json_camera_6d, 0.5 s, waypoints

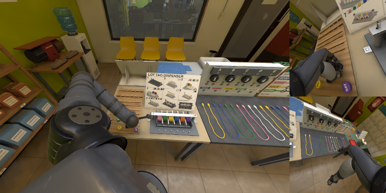R 524 73 176, 0 70 71, 72 -49 49, 96, tips 15 -12 123, 21 106 124, 4 106 125, -13 107 122, -28 104 102. L -80 193 734, 0 70 72, 25 69 -68, 13, tips 15 -27 124, 16 -67 125, 6 -44 74, -10 -40 65, -21 -39 59. Base. Head 46 45. Camera 681, 0 -70 -71
{"right": {"position": [0.524, 0.073, 0.176], "rotation": [-0.695, -0.513, 0.504, 0.719, -0.495, 0.488], "gripper": 0.096, "thumb": [0.015, -0.012, 0.123], "index": [0.021, 0.106, 0.124], "middle": [0.004, 0.106, 0.125], "ring": [-0.013, 0.107, 0.122], "little": [-0.028, 0.104, 0.102]}, "left": {"position": [-0.080, 0.193, 0.734], "rotation": [0.967, -0.182, 0.178, 0.254, 0.692, -0.676], "gripper": 0.013, "thumb": [0.015, -0.027, 0.124], "index": [0.016, -0.067, 0.125], "middle": [0.006, -0.044, 0.074], "ring": [-0.010, -0.040, 0.065], "little": [-0.021, -0.039, 0.059]}, "base": [0.000, 0.000, 0.000], "head": [0.802, 0.794]}

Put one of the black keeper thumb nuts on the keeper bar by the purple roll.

{"right": {"position": [0.524, 0.073, 0.176], "rotation": [-0.695, -0.513, 0.504, 0.719, -0.495, 0.488], "gripper": 0.096, "thumb": [0.015, -0.012, 0.123], "index": [0.021, 0.106, 0.124], "middle": [0.004, 0.106, 0.125], "ring": [-0.013, 0.107, 0.122], "little": [-0.028, 0.104, 0.102]}, "left": {"position": [-0.079, 0.171, 0.712], "rotation": [0.969, -0.176, 0.171, 0.246, 0.693, -0.677], "gripper": 0.000, "thumb": [0.016, -0.038, 0.123], "index": [0.017, -0.057, 0.123], "middle": [0.006, -0.044, 0.068], "ring": [-0.010, -0.040, 0.059], "little": [-0.020, -0.039, 0.054]}, "base": [0.000, 0.000, 0.000], "head": [0.799, 0.794]}
